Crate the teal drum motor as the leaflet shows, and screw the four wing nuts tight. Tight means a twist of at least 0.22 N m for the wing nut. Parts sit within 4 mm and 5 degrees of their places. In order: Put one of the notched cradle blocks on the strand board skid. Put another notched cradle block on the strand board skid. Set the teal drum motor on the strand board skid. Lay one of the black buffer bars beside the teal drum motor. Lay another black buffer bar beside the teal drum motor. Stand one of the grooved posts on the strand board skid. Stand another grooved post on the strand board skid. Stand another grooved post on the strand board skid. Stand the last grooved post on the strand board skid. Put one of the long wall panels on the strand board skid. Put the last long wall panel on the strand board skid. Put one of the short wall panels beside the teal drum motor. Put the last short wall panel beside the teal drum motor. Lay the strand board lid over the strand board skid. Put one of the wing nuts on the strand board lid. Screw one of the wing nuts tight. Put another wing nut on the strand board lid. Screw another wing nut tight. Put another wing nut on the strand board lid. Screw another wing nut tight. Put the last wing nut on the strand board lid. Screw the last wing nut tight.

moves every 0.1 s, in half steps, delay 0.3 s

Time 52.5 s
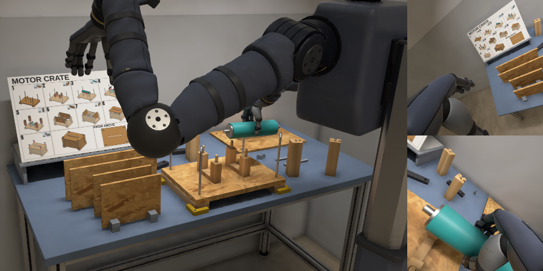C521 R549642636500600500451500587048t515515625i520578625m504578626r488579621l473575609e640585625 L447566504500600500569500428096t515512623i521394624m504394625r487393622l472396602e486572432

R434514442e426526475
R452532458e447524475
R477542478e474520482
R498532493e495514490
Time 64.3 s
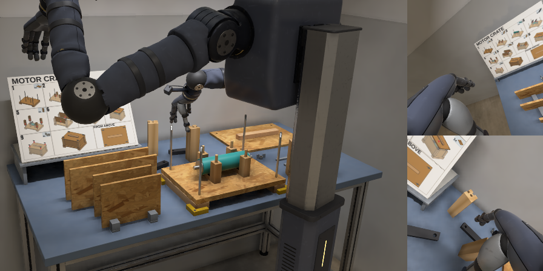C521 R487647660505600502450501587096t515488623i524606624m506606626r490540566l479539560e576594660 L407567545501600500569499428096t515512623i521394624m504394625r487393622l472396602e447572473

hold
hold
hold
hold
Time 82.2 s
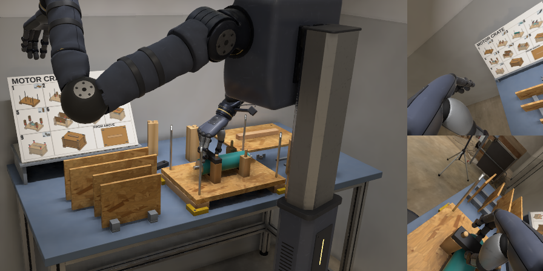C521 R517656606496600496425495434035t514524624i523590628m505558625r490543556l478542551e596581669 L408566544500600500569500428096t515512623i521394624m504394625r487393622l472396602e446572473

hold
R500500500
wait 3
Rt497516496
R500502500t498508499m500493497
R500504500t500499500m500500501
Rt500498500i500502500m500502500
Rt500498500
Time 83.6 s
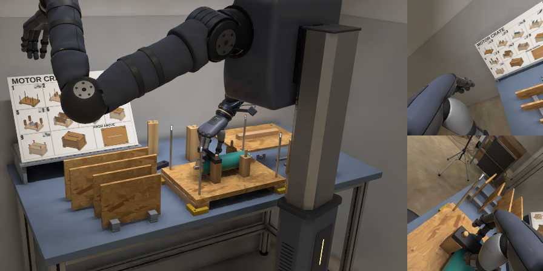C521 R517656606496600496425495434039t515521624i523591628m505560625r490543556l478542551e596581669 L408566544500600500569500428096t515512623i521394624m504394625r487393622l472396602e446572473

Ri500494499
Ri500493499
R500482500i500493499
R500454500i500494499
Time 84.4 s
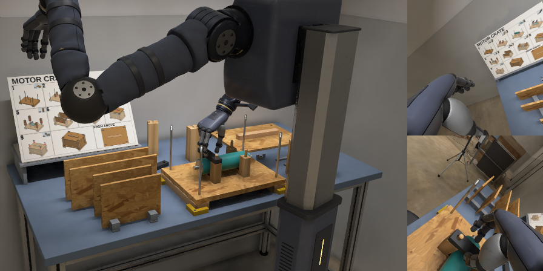C521 R517647606496600496425495435032t515521624i523576626m505561625r490543556l478542551e597578671 L408566545500600500569500428096t515512623i521394624m504394625r487393622l472396602e446572473

R446466552499546496500r500499504l500499504
R437492560499552496500t501499500i500502500l500500503
R434508563501556498500r500500502l500500502
R435512561501556498500r500500502e470528489
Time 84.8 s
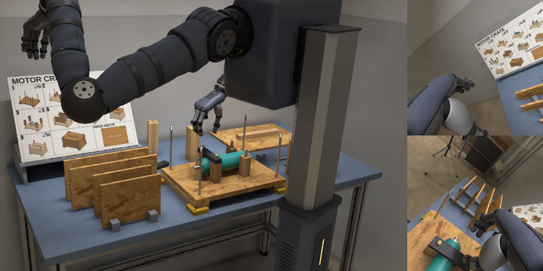C521 R509634614497600497412496453045t514516624i523576625m506577625r490540562l478540556e597575672 L408566544500600500569500428096t515512623i521394624m504394625r487393622l472396602e446572473

R435512561501556498500r500500502e462526488
R434510563503556499500r500500502l501500501
R435512561503556499500r500500502
R435512561503556499500
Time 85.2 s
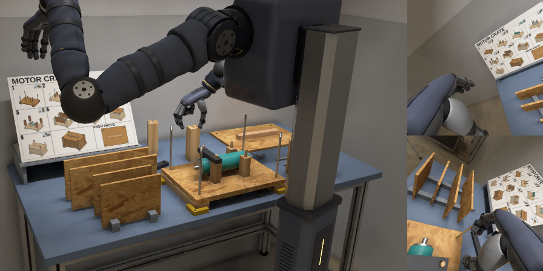C521 R495636628498600497400498493047t515516624i523578625m506579625r490540564l478540558e590580670 L408566544500600500569500428096t515512623i521394624m504394625r487393622l472396602e446572473

R436512564503556499500l500499501
R437512562503556499500e434518475
R441528555503552499500e435520472
R450552547503544499500e444526466
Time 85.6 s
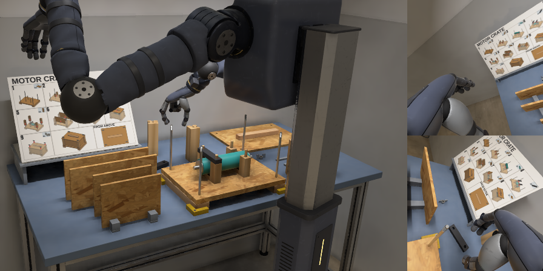C521 R481638641499600499406500535047t515516624i523578625m506579625r490540566l479539559e579587665 L408566544500600500569500428096t515512623i521394624m504394625r487393622l472396602e446572473

R467572532503528499500e463530465
R483576516502514501500e480530471
R494578505e491528474
R500576500e495526475
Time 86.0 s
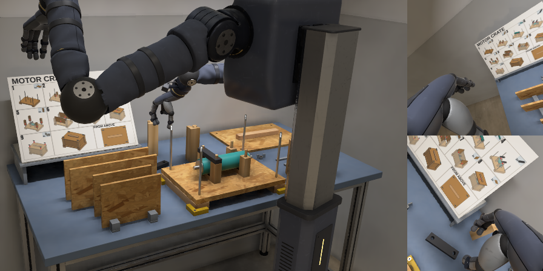C521 R471648652500600499422501563047t515516624i523578625m506579625r490540566l478539560e568592659 L407566544500600500569500428096t515512623i521394624m504394625r487393622l472396602e447572473

R503574499502500501500e495524475
R501572498
R500568500
R501562498
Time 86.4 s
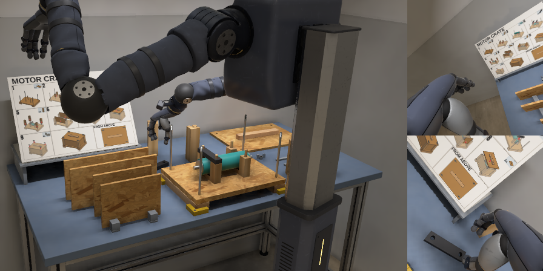C521 R470665652500600500424500565047t515516624i523578625m506579625r490540566l478539560e566597653 L408566545500600500569500428096t515512623i521394624m504394625r487393622l472396602e446572473

R503542499
hold
hold
hold
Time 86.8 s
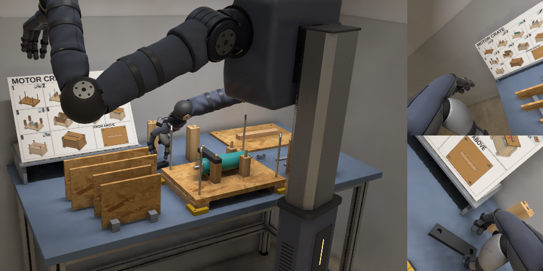C521 R470677652500600500424500565047t515516624i523578625m506579625r490540566l478539560e564602648 L408566544500600500569500428096t515512623i521394624m504394625r487393622l472396602e446572473

R499500502
R499504502
R499518502
R501534503
R501538503
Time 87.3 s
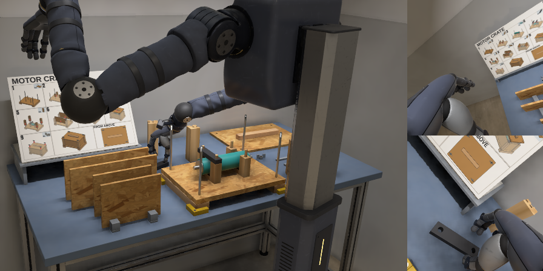C521 R470678652500600500424500565047t515516624i523578625m506579625r490540566l478539560e564602648 L408566544500600500569500428096t515512623i521394624m504394625r487393622l472396602e446572473

R500534500
hold
R500504500
R500500500
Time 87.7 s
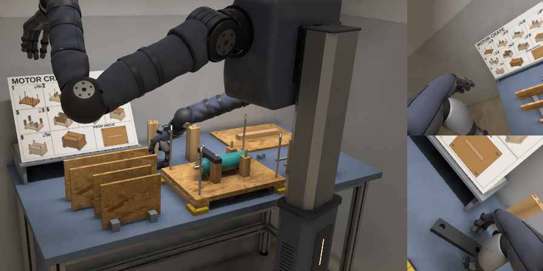C521 R470684653500600500424500564047t515516624i523578625m506579625r490540566l478539560e562604644 L408566544500600500569500428096t515512623i521394624m504394625r487393622l472396602e446572473

hold
Rt500505500i500496500m500495500
hold
Ri500496500m500495500
Rt500504500i500496500m500495500
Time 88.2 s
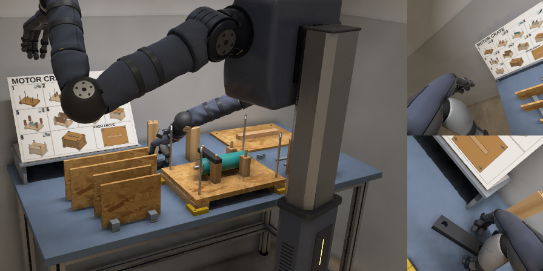C521 R470686653500600500424500565046t515516624i523577625m506577625r490540566l478539560e562604644 L408566544500600500569500428096t515512623i521394624m504394625r487393622l472396602e446572473

Rt500504500m500495500
Ri500496500m500495500
Rt500504500i500496500m500495500
Rt500504500m500495500
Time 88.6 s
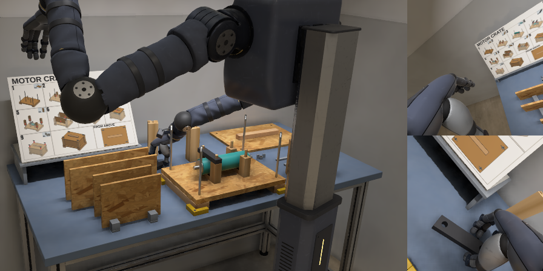C521 R470686653500600500424500565034t515522624i523571625m506570625r490540566l478539560e562604644 L408566544500600500569500428096t515512623i521394624m504394625r487393622l472396602e446572473

Rt500504500i501496500m500495500
Rt500505500m500495500
Rt499500500i500496501m501500500
Ri500496501
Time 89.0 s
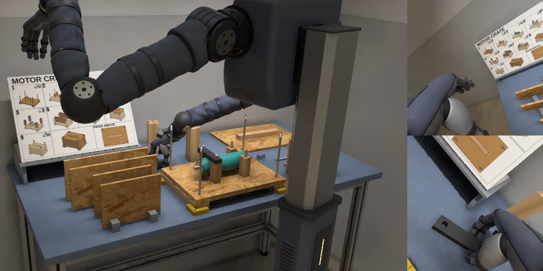C521 R470686653500600500424500565025t516525625i523567625m506565625r490540566l478539560e562604644 L408566544500600500569500428096t515512623i521394624m504394625r487393622l472396602e446572473

Ri500495500m500501499
Rt500506499i500497499m500497499
Rt501516497i499495498m499493498r500500498l501501498
Rt502523494i498492497m499490497r500500497
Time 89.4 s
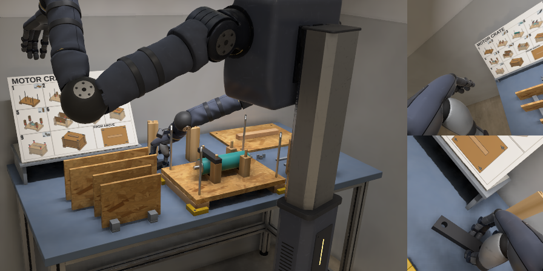C521 R470686653500600500424500565024t515524625i524563626m507565625r490540566l478539560e562604644 L408566544500600500569500428096t515512623i521394624m504394625r487393622l472396602e446572473

R500494500t503524493i498490497m499490496l501500497
R500470500i498488496m500488495r500500497l501500497e505488518
R499442502r500500497e511480531
R499424502r500500497l500500498e514476536
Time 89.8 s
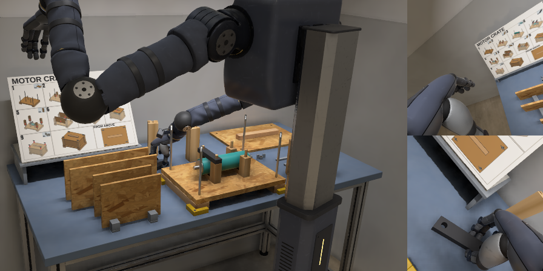C521 R470686653500600500424500565021t515528625i524563626m506563625r490540563l479540557e563604644 L408566544500600500569500428096t515512623i521394624m504394625r487393622l472396602e446572473

R500414500m499489496r500500497l500500498
R505410497
R516410496499494497500r500501497l500501498
R539418489499480497500e546464548
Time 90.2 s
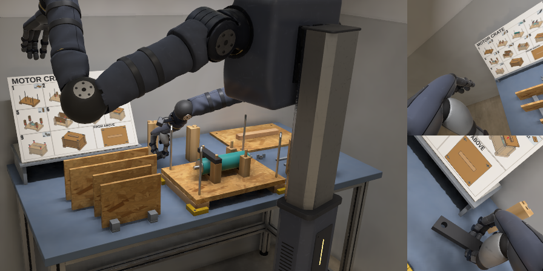C521 R470670653499600500424499565020t515527625i524563625m507563625r490540560l479540554e566599651 L408566545500600500569500428096t515512623i521394624m504394625r487393622l472396602e446572473

R562430482500466500500e569460553
R588452473500456500500r500501499l500501499e592460549
R604470467498448499500
R609480465498444499500
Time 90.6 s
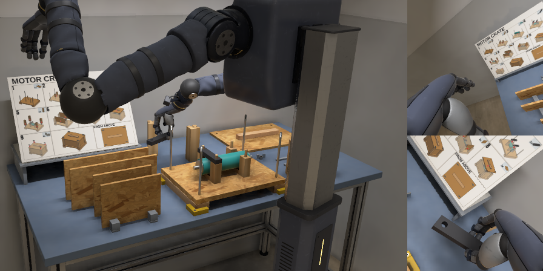C521 R478653650500600501416500553020t515527625i524563625m506563625r490541557l479540552e576592661 L407566544500600500569500428096t515512623i521394624m504394625r487393622l472396602e446572473

R609480465498444499500r499501499l500501499
R609480465498444499500
R609480465499444497500
R609480467499444497500e580424512
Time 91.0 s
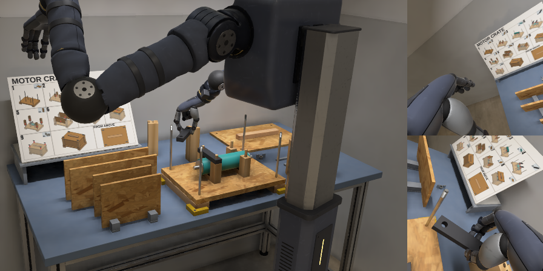C521 R500647643500600501401499516020t515527625i524563625m506563625r490542556l478542551e598582668 L408566545500600500569500428096t515512623i521394624m504394625r487393622l472396602e446572473

R607480466498444499500
R607482466498446499500
R597490469498450499500
R563516480498466499500
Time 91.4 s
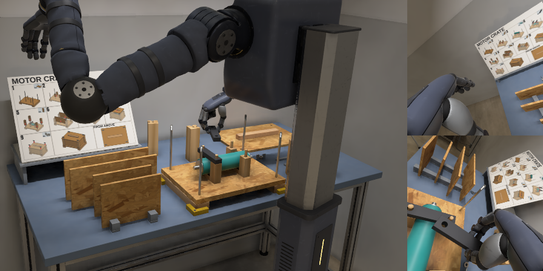C521 R524642636500600501403500475020t515527625i524563625m506563625r490542556l478542551e617567671 L408566545500600500569500428096t515512623i521394624m504394625r487393622l472396602e446572473

R528538490498484499500
R509530499
hold
hold
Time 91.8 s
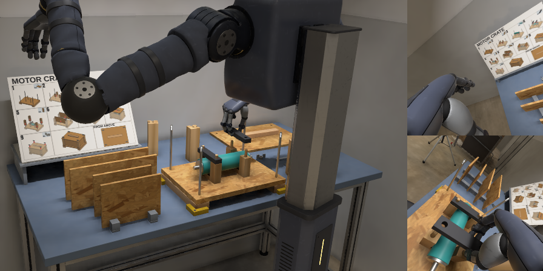C521 R538644631500600501413500451020t515527625i524563625m506563625r490542556l478542551e625561669 L408566544500600500569500428096t515512623i521394624m504394625r487393622l472396602e446572473

hold
hold
R500504500503500499500
R499508502
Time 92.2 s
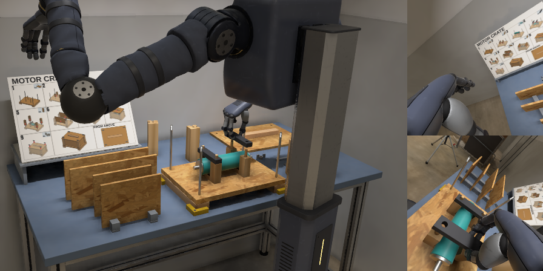C521 R539646631500600500413500451020t515527625i524563625m506563625r490542556l478542551e625562669 L408566544500600500569500428096t515512623i521394624m504394625r487393622l472396602e446572473

R500508500502500501500t501523492i499489496m499489495r500501500
R502508501504500501500
R503508499
R501508498
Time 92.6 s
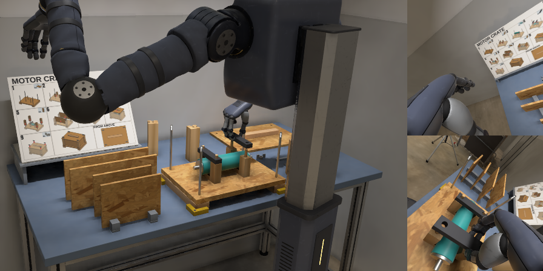C521 R539647631500600502413501451020t515527625i524563625m506563625r490543556l478542551e625562669 L408566545500600500569500428096t515512623i521394624m504394625r487393622l472396602e446572473

R500508500
R500508500
R500506500
hold
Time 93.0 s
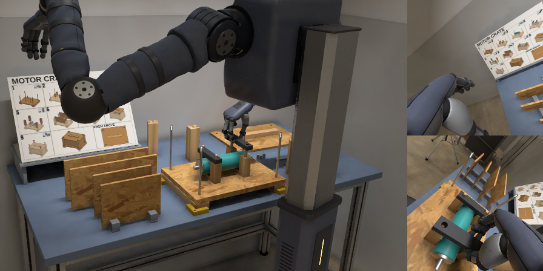C521 R539649631500600503413502451020t515527624i524563625m506563625r490543556l478542551e624563669 L408566544500600500569500428096t515512623i521394624m504394625r487393622l472396602e446572473

hold
hold
R502500501
R502498501500502500500
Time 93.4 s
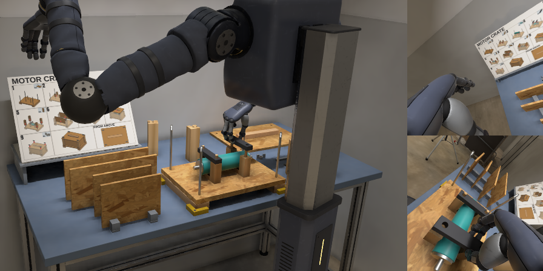C521 R539650631500600503413501451020t515527624i524563625m506563625r490543556l478542551e624564669 L408566544500600500569500428096t515512623i521394624m504394625r487393622l472396602e446572473

R503498499500504500500
R503502499
R502506501
R500510500
R500510500t504522493i498490497m500487495
R502510501
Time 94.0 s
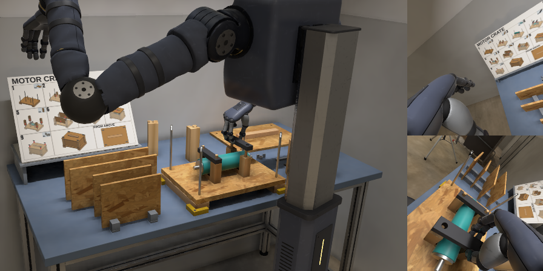C521 R539650631500600503412501452020t514528624i524562625m506563625r490543556l478542551e624564669 L408566544500600500569500428096t515512623i521394624m504394625r487393622l472396602e446572473

R503510499
R503512499
R503510499
R502498501
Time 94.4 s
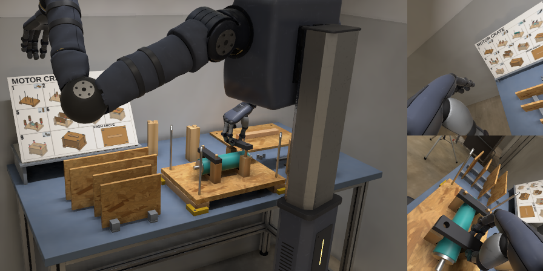C521 R539652631500600503412501452020t514527624i524562625m507563626r490543556l478542551e624565669 L408566545500600500569500428096t515512623i521394624m504394625r487393622l472396602e446572473

R503498499
hold
hold
hold
